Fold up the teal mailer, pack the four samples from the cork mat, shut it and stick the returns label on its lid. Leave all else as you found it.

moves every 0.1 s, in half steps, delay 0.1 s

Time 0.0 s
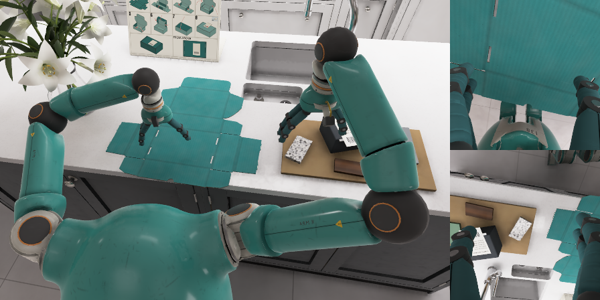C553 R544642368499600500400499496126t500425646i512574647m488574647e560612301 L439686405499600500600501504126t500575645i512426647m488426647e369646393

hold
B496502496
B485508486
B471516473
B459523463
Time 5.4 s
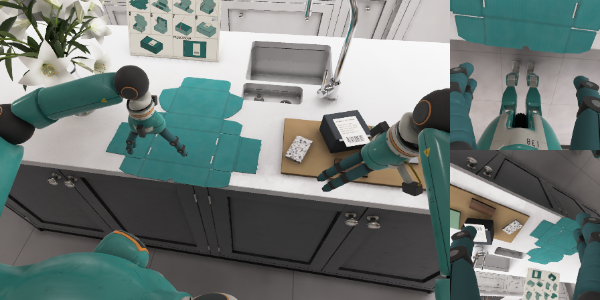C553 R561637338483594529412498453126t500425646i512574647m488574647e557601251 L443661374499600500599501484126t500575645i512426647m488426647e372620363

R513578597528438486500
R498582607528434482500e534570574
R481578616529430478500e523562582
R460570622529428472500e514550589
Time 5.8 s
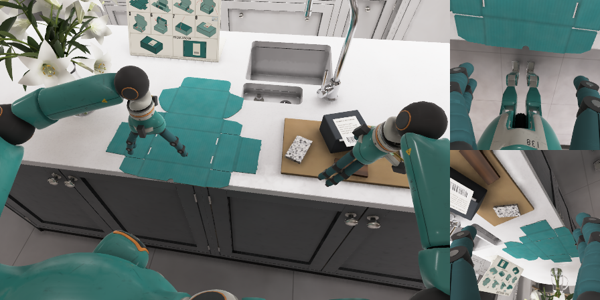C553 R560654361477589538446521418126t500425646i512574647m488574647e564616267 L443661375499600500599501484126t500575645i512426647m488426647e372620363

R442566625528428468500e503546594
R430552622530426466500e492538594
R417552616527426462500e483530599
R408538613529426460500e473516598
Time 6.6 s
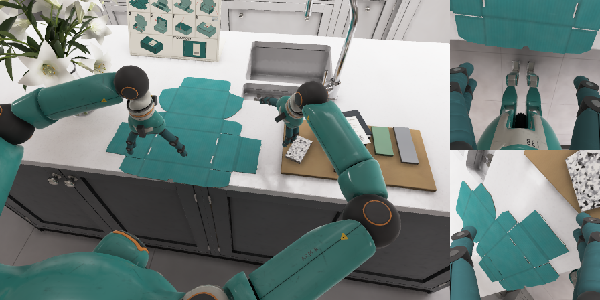C553 R523672409478585548561551439126t500425646i512574647m488574647e553626308 L443661375499600500599501484126t500575645i512426647m488426647e372619363

R417502558522448465500e459490556
R428496548520456467500e462488546
R440500536515464474500e467492539
R453498526511472480500e475492528
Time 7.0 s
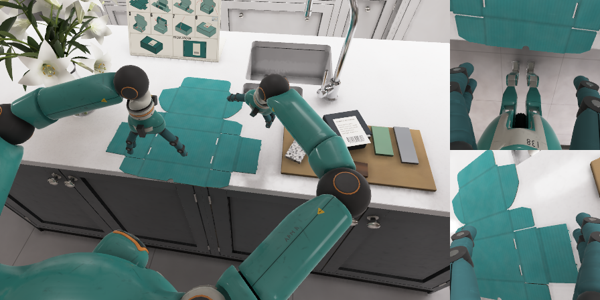C553 R507672419480583553588539472126t500425646i512574647m488574647e545624319 L443661374499600500599501484126t500575645i512426647m488426647e372619363

R468496518508482485500
R483498508505490491500
hold
hold
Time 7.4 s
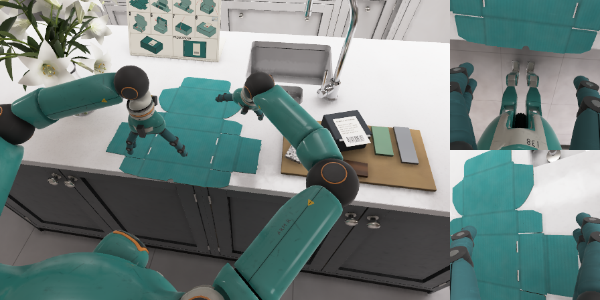C553 R502672422481582554593533482126t500425646i512574647m488574647e542623321 L443661374499600500599501484126t500575645i512426647m488426647e372619363

R500500500
hold
Rt500505500i500495500m500495500 L501504508502500500500t500495500i500505500m500505500
Rt500512500i500488500m500488500 L501514536514502500500t500488500i500512500m500512500e496484497
L503526564524504499500t500488500i500512500m500512500e494484497
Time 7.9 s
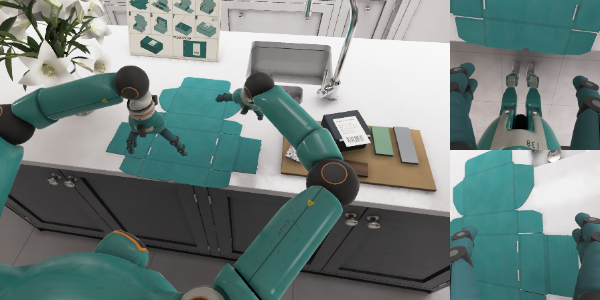C553 R502672422481582554593533482121t500430646i512568647m488568647e542623321 L443662378499600505599502484122t500570646i512431647m488431647e372618363

Rt500510499i500489499m500489499 L502528578528504498500t500490500i500511500m500511500
Rt500507500i500489500m500489500 L503532580528504496500t500493500i500511500m500511500
Rt500506500i500489500m500489500 L503532580528504496500t500494500i500511500m500511500
R500498500t500506500i500488500m500488500 L501532581528504498500t500494500i500511500m500511500
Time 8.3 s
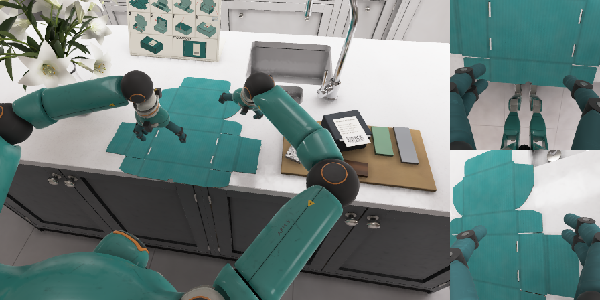C553 R502672422481582554593533482096t500441646i512555647m488554647e542623321 L443669396501597525598504481096t500559646i512445647m488445647e371620363

Rt500506500i500489500m500489500 L502530578528504498500t500494500i500504500m500504500
Rt500507500i500488500m500488500 L503528570526504499500t500493500i500504500m500504500
Rt500508500i500488500m500488500 L502516542518502498500i500499500m500499500
Rt500509500i500488500m500488500 Lt500494501i500509500m500509500
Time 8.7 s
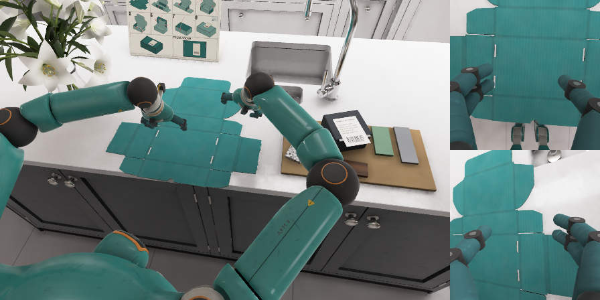C553 R502672422481582554593533482075t500449646i512541647m488541647e542623321 L443674410502591541598507480083t500552646i512451647m488451647e372623364

Rt500509500i500495500m500495500 L500500500t500500499i500502500m500502500
Rt500509500i500495500m500495500 Lt500499500
Rt500509500 Lt500484498i500510499m500510499
Rt500500499i500498500m500498500 Lt500498500i500499500m500499500
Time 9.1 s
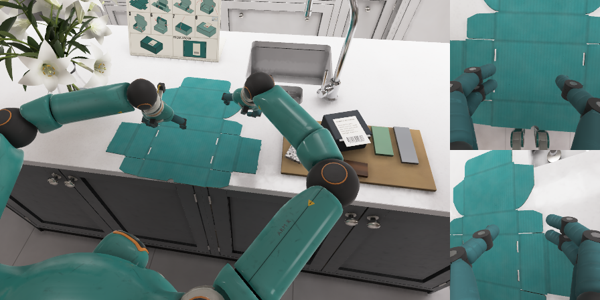C553 R502671422481582554593533482058t500459646i512534647m488534647e542623321 L443674411503591542598506480075t500548646i512455647m488455647e371623364

Rt500510498i500490498m500490498
Rt500505500i500499500m500499500 Lt500507500i500494500m500494500
Ri500501500m500501500
R500504502 L500504500
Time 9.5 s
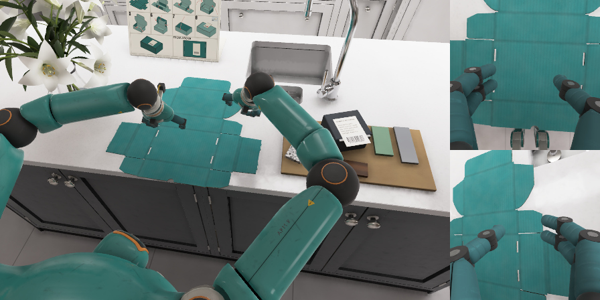C553 R502672422481582554593533482048t500466645i512530646m488530646e542623321 L443674410503591542598506480077t500548646i512454647m488454647e371623364

R501532506 L500532500
R503562510 L500562500
R506576511 L498576500
R506572511 L498572500500498500500
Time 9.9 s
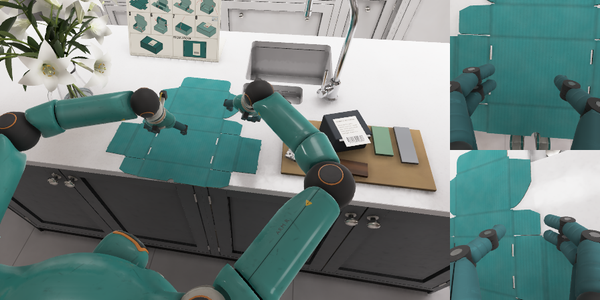C553 R503683423481582554593533482050t500466646i512533647m488533647e542628323 L443685411503591541598507480078t500548646i512453647m488453647e371629364

R503560508 L498560498
R503548504 L500546498
R502536502 L500536498
R502530502 L500530500
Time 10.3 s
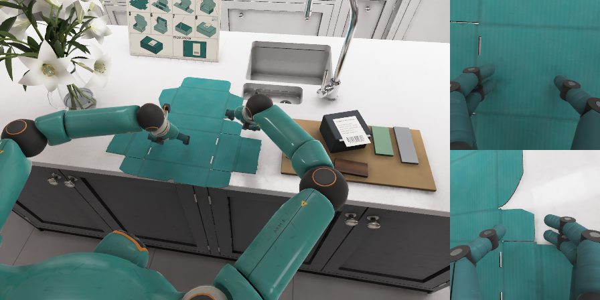C553 R503694425481582554593533482050t500466646i512533647m488533647e541634324 L443696410502591541598507481078t500548646i512453647m488453647e371635365

R500526502 L500524500
R500524500 L500522500
R500514500 L500514500
R500504500
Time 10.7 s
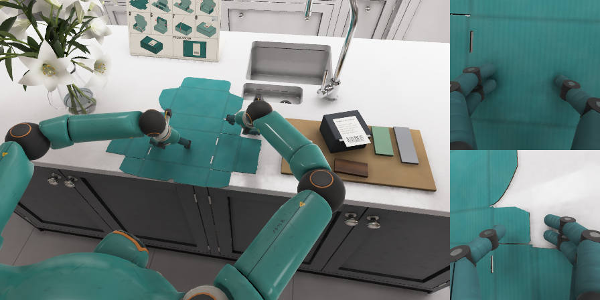C553 R503698425481582554593533482050t500466646i512533647m488533647e540636324 L443700410502591542598506480077t500548645i512453647m488453647e372637365

L498508500
hold
hold
Lt500501500
hold
R500500502
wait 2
R500506502
R500512502
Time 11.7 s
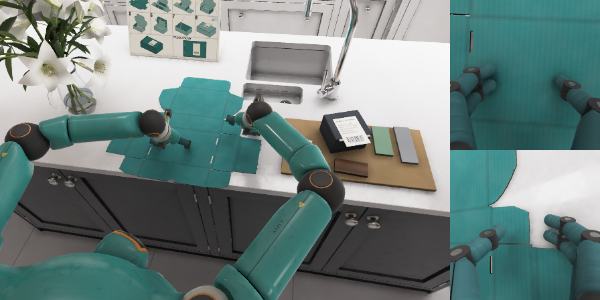C553 R503698425481582554593533482050t500466646i512533647m488532646e540637325 L443700410502591542598506480078t500548645i512453647m488453646e372637365

Lt500501501m500500501
Rm500503501
hold
Rm500504502
R498510500
R494504489
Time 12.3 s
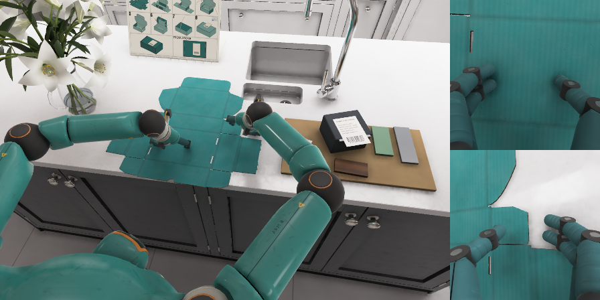C553 R504699425482582555593533482049t500466646i512533647m488531646e540637325 L443700410503591542598506480077t500548646i512453647m488453647e372637365

R493500475m500505502 L498510498
R493500467 L496510482
R493502463500498502500e521484477 L493510467t500501500
R491502461m500504501 L492510457498498500500
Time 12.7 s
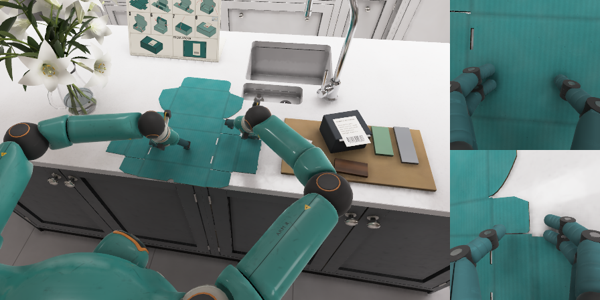C553 R502698418481581555593533483050t500466646i512533647m488533647e544634321 L443700407503591542598506481079t500549646i512453647m488452647e370636365

R490504459498498500500 L490510455t500501499m500501500
R493506461498498500500 L490510457
R492506459m500501500 L490510457498498500500m500502500
R492506459 L490510455498496500500t500499500
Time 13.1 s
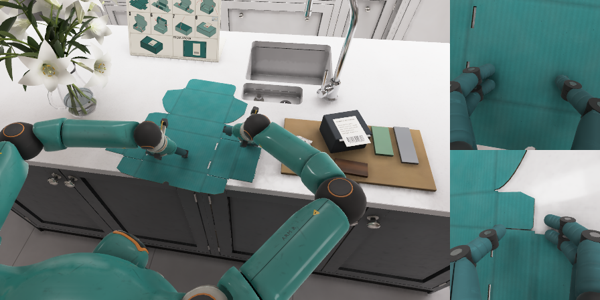C553 R500698410480582554593533484051t500466646i512533647m488535648e548632316 L441700398502591542598506482080t500550645i512453647m488451646e367636364

R490506459498498500500m500500499 L492508455m500503500
R490506459 L490508457498498500500
R491500465499498504500 L491506461498498500500m500503500
R497474490500498512500m500499500 L494492473
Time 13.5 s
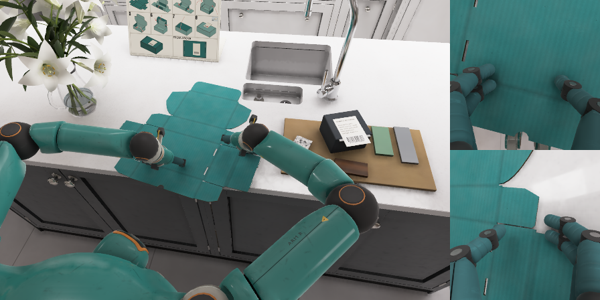C553 R499698402479582554593533486051t500466646i512533647m488535647e552631311 L440700389501591542598506483078t500549645i512453647m488453646e366636364

R500446518501496522500 L496476488
R503446534503494536500m500498500 L496462497502500500500m500500501
R501466538502492546500 L493464493502500500500m500499500
R501480538503490552500 L488468487506500499500
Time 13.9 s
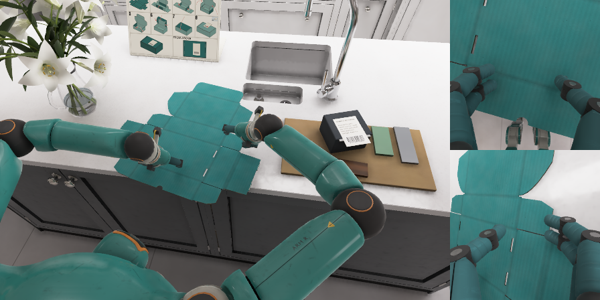C553 R498688408458573553583555489050t500466646i512533647m488534647e553633309 L438693387501590543598506484078t500549645i512453647m488454647e364632364

R501482538503492554500 L483472482508500501500
R501484536505492554500 L479476479510500501500
R501484536505492554500 L477478479510500499500
R501486536505492554500 L477480477510500499500
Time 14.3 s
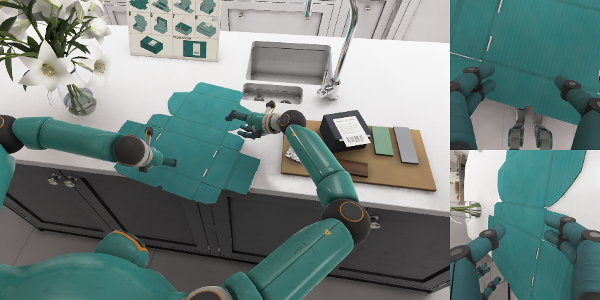C553 R498683416430549551555583495050t500466646i512533647m488533647e550649313 L434687383502587549598507484078t500549645i512453647m488453646e360628364

R501488534505492550500 L479482479510500501500
R499494522502496530500 L486490488506500501500
R499500508501500510500
L500502500500500500500
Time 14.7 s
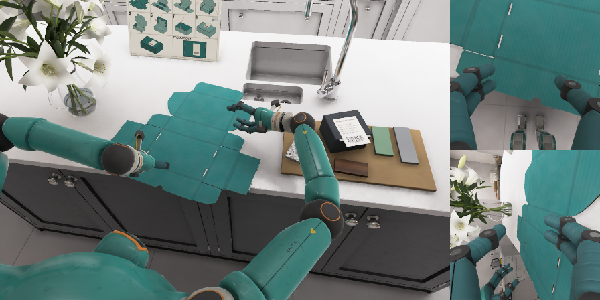C553 R498680421419531550534594498050t500466646i512533647m488533647e543657318 L431684380502584554598508484078t500549645i512453647m488453646e358626363

R500504498500500500500
R500502500
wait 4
R500502498
hold
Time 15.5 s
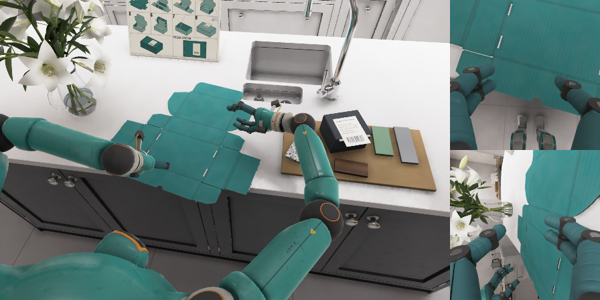C553 R498680421419530549534594498050t500466646i512533647m488533647e544657318 L431685380502584554598508484078t500549645i512453647m488453646e358626363

R500502500
hold
hold
R503504490496506482500 L470510534506510485500t500492500i500508500m500509500
R505508479493514463500 L440518567512522470500t500488500i500512500m500512500
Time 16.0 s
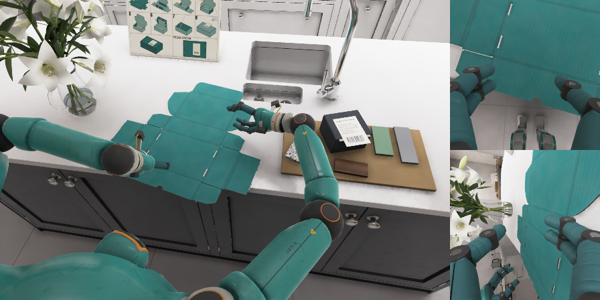C553 R498681420421535550539592496050t500466646i512533647m488533647e545656316 L430686383507583555598504481076t500548645i512454647m488454646e353628363

R505508475492518455500 L424522579516526466500i500512500m500512500e340524451
R503508475492518457500 L426522579516526466500t500496500i500505500m500505500
R509512475492516457500 L430522580516526466500t500496500i500504500m500504500
R509510477492516457500e507408493 L432520582516526468500t500497500
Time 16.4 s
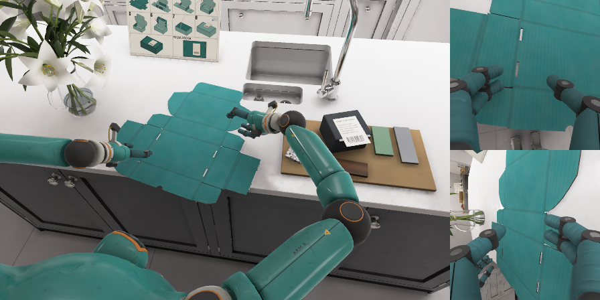C553 R500684415444560557565574486050t500466646i512533647m488533647e553640310 L415690400538571559591483462056t500538645i512464647m488465646e322633350

R507510477490518457500e496412501 L439520585514524470500t500487498i500510499m500509499
R507510475490518457500 L452516591511520474500t500497500i500503500m500502500
R507516477490518455500 L479508598508510485500t500489498i500509499m500509499
R508520481492518459500 L505502600t500504501i500497500m500497500e549482538
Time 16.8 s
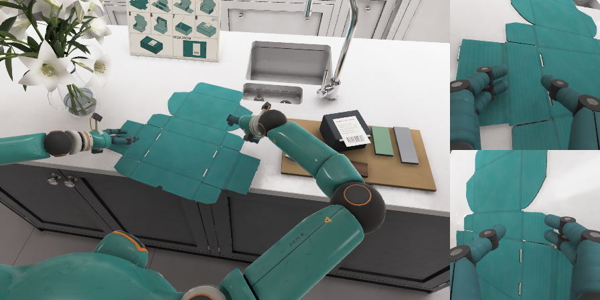C553 R502687409474578558583548472050t500466646i512533647m488533647e551624311 L405693419557558558581472449043t500530645i512470646m488470646e315635344

R506524487496512470500 L518500588e562468544
R505530493498508484500 L516496577500500500500e562466540
R501536496497504490500 L511504565e561470536
R500528498 L507504556e548490526
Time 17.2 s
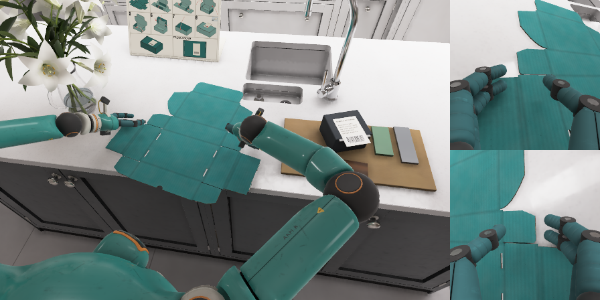C553 R503694407490582557588534466050t500466646i512533647m488533647e548623315 L408693436558558558581471448048t500533645i512468646m488468646e329628354

R500520500 L506510542e526520515
R500522498 L501524520e511530509
R500522498 L499526504e504518503
R497510496 L494512487e491498495
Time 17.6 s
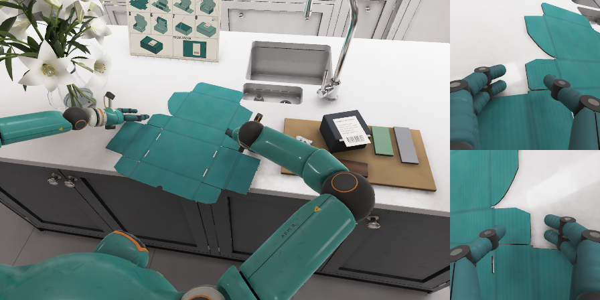C553 R503698406491582556588533466050t500466646i512533647m488533647e548625315 L409697442558558558581471448049t500534645i512468646m488467646e333632356

R497502490 L488506469500498502500
R494502487 L485502464500494500500
R494502489 L485500462500490500500m500500501
R493502491500496500500 L483502464500490500500
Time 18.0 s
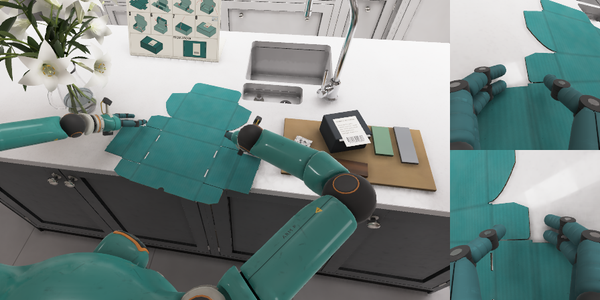C553 R502699404491582557588533466050t500466646i512533647m488532647e549625314 L406697434555558560583472451049t500534645i512468646m488468646e325636352

R493502491500492500500 L485502466500490500500m500499501
R493502493500490500500 L485502464500490500500
R493502493500488500500 L485502462500490498500
R493502493500488500500 L485502464498492498500m500498500
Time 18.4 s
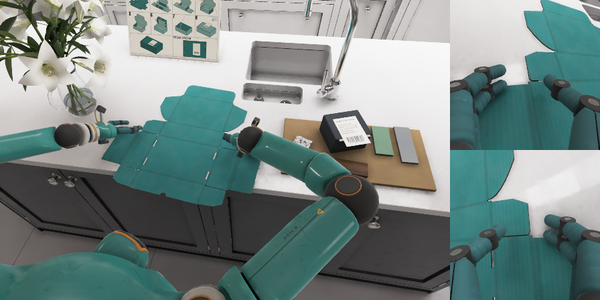C553 R501699402487582556590533473050t500466646i512533647m488532646e550625313 L403697427550557565586472457049t500534645i512468646m488468647e317642346

R493502493500488500500m500502500 L485502464498492500500
R491502493498488500500 L485502464500490500500
R491502493498488500500 L485502464500490500500m500497500e479504481
R493502495500488500500 L485502464498490500500
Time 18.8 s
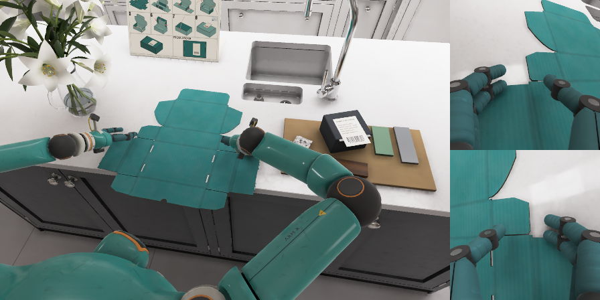C553 R499699401482582554593533481050t500466646i512533647m488533646e550624313 L400697419546557568589472463049t500534645i512468646m488468647e312644342

R494496497500488502500 L489496465498490500500t500504500i500496500m500493500
R497470510500492512500 L508474471497494504500t500513500i500487500m500484500
R502444528501494522500 L531450474493496511500t500514500i500486500m500480499
R505446536503494536500 L553454459489494520500m500489500
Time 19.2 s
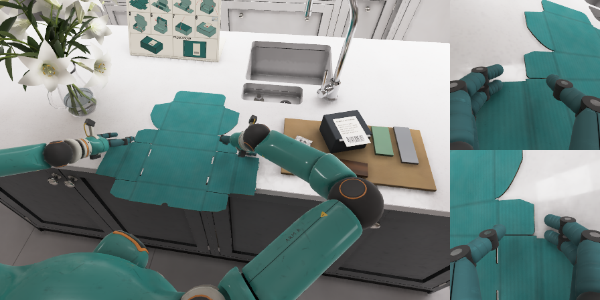C553 R498692403472580553591540487050t500466646i512533647m488534646e551624311 L401691412540560569592475469069t500543646i512458646m488455647e312641342

R503468538502492548500m500499500 L566478437485492524500m500497500
R503478538503492552500 L569486426483492526500i500498500m500502500e578482558
R501478538505492552500 L567486426483492526500e593478560
R501480538505492554500 L567486426485492526500m500502500e606480556
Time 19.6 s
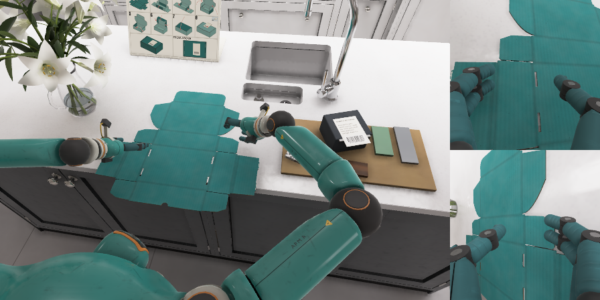C553 R498685412443563552571570492050t500466646i512533647m488533646e552636311 L415687397523574563597489477078t500548645i512453646m488452646e328636354

R501486536505492554500 L567490426483492526500
R501482536505492554500 L569486426483492526500
R500488532505492550500 L563490431485492526500
R499492520504496532500 L539494456492496517500
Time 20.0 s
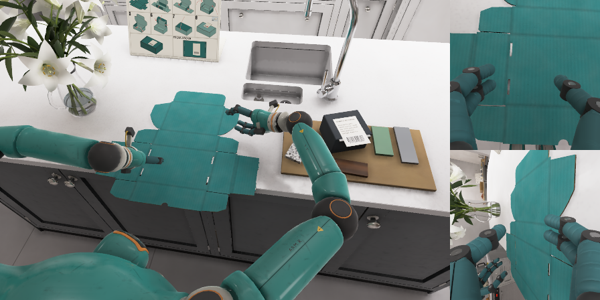C553 R498681420420535549539592497050t500466646i512533647m488533646e546653317 L429685382504583555598506483078t500548645i512453646m488453647e354633363

hold
hold
hold
hold
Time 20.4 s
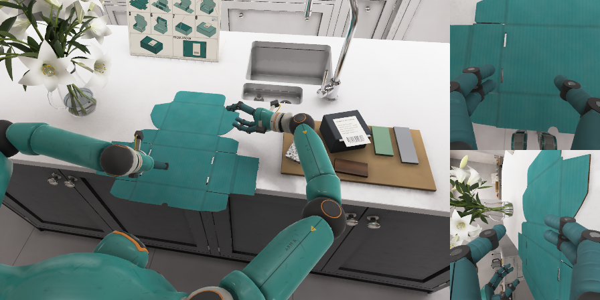C553 R497680421419530550534594498050t500466646i512533647m488533646e544655318 L431685380502584554598508483078t500548645i512453646m488453647e358632364

hold
R502502500 L502500502
hold
hold
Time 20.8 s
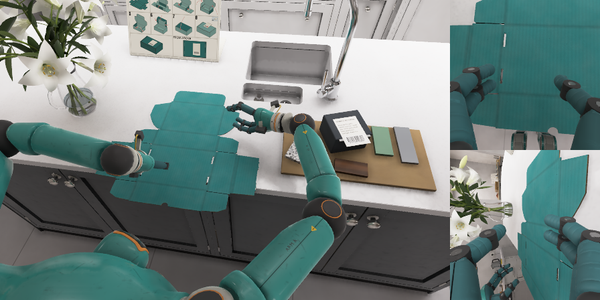C553 R498681421419530550534594498050t500466646i512533647m488533646e544655318 L431685380502584554598508483078t500548645i512453646m488453647e358632364

hold
R501510506 L513524490
R503520510 L526546482
R503526510 L530554480
R503522510 L526548480
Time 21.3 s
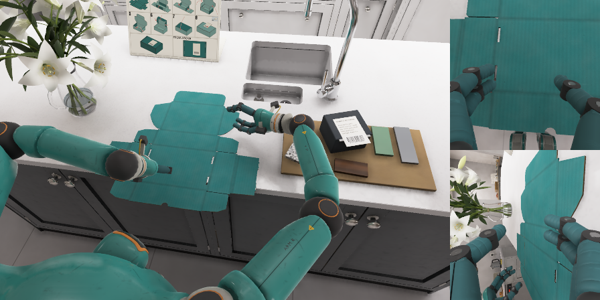C553 R498683422419531550534594498050t500466646i512533647m488533646e542657320 L435691378502584554598509483078t500548645i512453646m488453647e363637364

R503522510 L516534486
R503522510500502500500 L509522493500502498500
R503524510 L504518497
R503524510 L502516498
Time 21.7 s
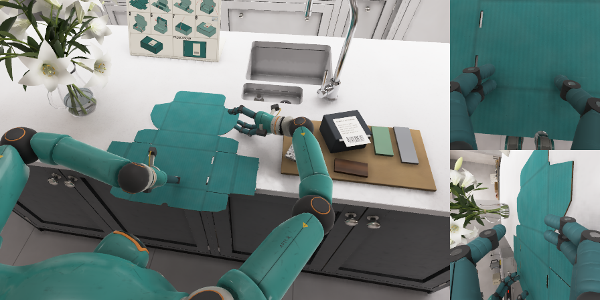C553 R499688424419530550534594498050t500466646i512533647m488533646e539659322 L438698375503584554598508483078t500548645i512453646m488453647e366641364

R503522510 L502516500
R497520510 L502516500
R479514511 L500514500
R459506512
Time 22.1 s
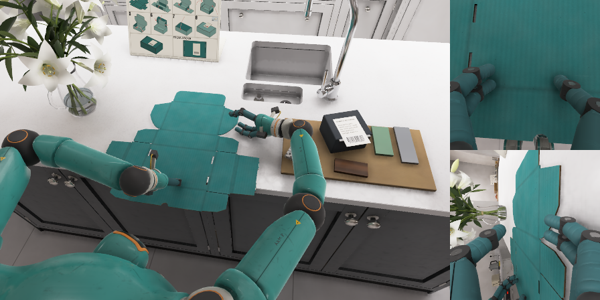C553 R498693427419530550534594498050t500466646i512533647m488533646e534661325 L438700375503584554598507483077t500547645i512453646m488452646e366643364

R449500511 L498510500498500502500
R447500511 Lt500502500
R447500511m500501500
R451500511 L498508502
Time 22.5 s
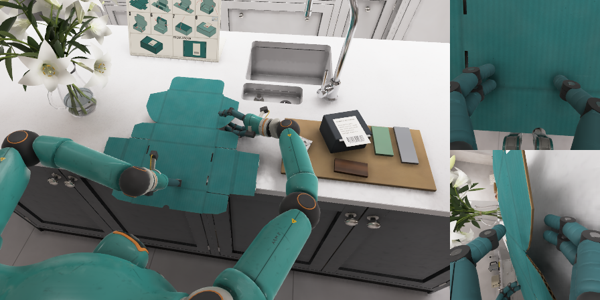C553 R487693429419531550534594498050t500466646i512533647m488532646e532662326 L438701375504584554598507483077t500547645i512453646m488453646e366643364

R471500506502500500500 L502506514501500504500t500502501
R490498499506498497500 L503506526504500503500
R500498498508498497500 L505506534508498501500t500502501
R500500500508498497500 L505510536508498501500t500502501
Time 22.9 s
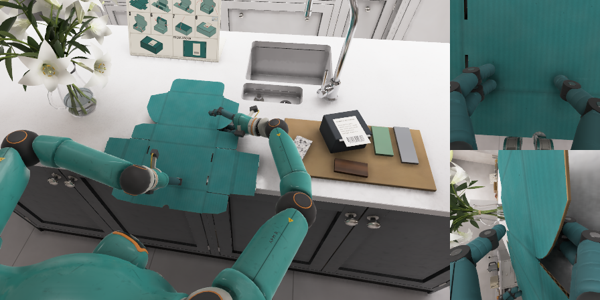C553 R482693429419530550536593501050t500466646i512533647m488533646e532662326 L439700378504583556598507482078t500549645i512453646m488453646e366642364

R498500498506496497500 L505516536510500503500
R497496496507494495500i500499500 L503522534512500502500
R494476485521488489500i500498500 L499522524512500502500t500499500
R490456471536482485500 L498522512512500502500m500502501
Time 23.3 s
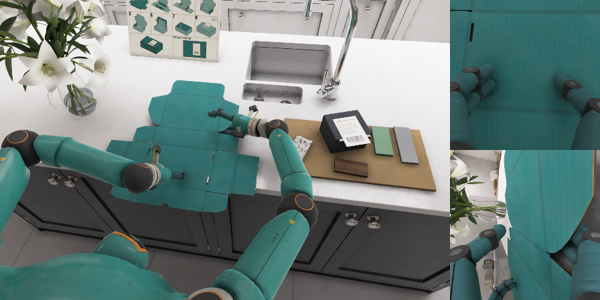C553 R481692427418530549539592509052t500466646i512535647m488535647e534662325 L440700383505578562598508482081t500551646i512453646m488451646e366643364

R488450459542478484500i500497500m500497500 L497522508512498500500
R488456453542476484500i500496499e538492469 L495524509510498503500t500498501m500503502
R487464447542476484500i500495499m500496500 L495526511510498503500t500498501m500504502
R488470443545478486500 L495526511510500503500m500505502
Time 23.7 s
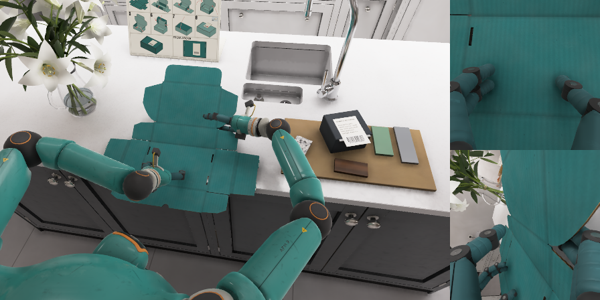C553 R478682418414525544545578543053t500466646i512535647m488537647e542662318 L441699383507572569598508482081t500550645i512453646m488450646e368644364

R486478439545484490500i500496500m500493499 L495524511510500503500t500497501
R486486439545490490500i500497500m500492499 L495522509510500501500m500506502
R486496437545494490500i500499500m500491499 L495522509510500501500
R485502435545496492500i500502500m500490498 L495522509510500501500t500497501m500507502
